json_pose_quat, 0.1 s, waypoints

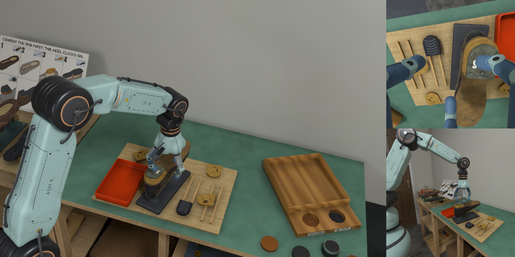R 319 -342 202, -1 -1 -100, 85 53 -1, 73, tips 0 -45 146, 38 22 147, -39 23 146. Base. Camera -627 -305 1141, 77 -8 -63, -5 -100 7
{"arm": {"position": [0.319, -0.342, 0.202], "rotation": [0.002, -0.486, -0.874, 0.007], "gripper": 0.073, "thumb": [0.000, -0.045, 0.146], "index": [0.038, 0.022, 0.147], "middle": [-0.039, 0.023, 0.146]}, "base": [0.000, 0.000, 0.000]}

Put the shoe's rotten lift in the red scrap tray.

{"arm": {"position": [0.340, -0.301, 0.195], "rotation": [0.004, -0.480, -0.877, 0.005], "index": [0.039, 0.023, 0.146], "middle": [-0.039, 0.022, 0.146]}}
